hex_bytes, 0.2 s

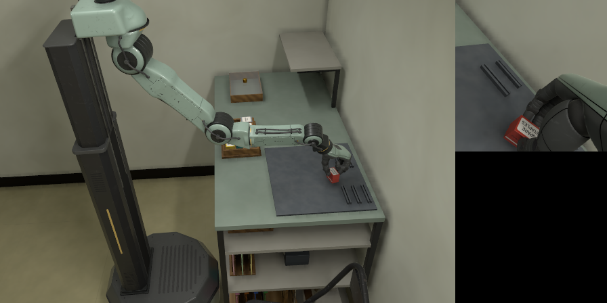R 377 1110 1279, 0 100 0, 94 0 33, 27, tips 20 33 149, 31 80 150, 9 79 150, -14 49 75. Base. Camera 1178, -3 61 79, 100 5 0

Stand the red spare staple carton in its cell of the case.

8327E966C800800800E538008008008008008008008008008008077E9800800800
